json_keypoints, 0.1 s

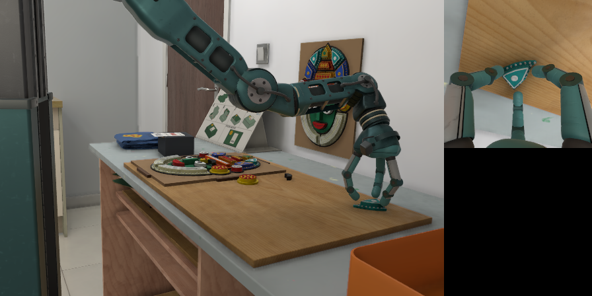R 621 -53 44, -1 0 -100, -18 98 0, 53, tips 0 -35 152, 30 17 152, -30 17 152. Base. Camera 67 -801 302, 25 95 -18, 97 -25 3
{"arm": {"points": [621.5, -53.4, 163.6, 627.5, -88.8, 43.5, 614.3, -17.5, 43.7], "thumb": [0.0, -35.0, 152.3], "index": [29.7, 17.1, 152.2], "middle": [-29.9, 17.2, 152.5]}, "base": [0.0, 0.0, 0.000]}

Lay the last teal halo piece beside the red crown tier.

{"arm": {"points": [621.5, -53.4, 156.6, 627.1, -86.5, 36.5, 614.8, -19.9, 36.7], "thumb": [0.0, -30.0, 152.3], "index": [26.7, 15.6, 152.2], "middle": [-26.9, 15.8, 152.5]}, "base": [-0.1, 0.0, 0.000]}
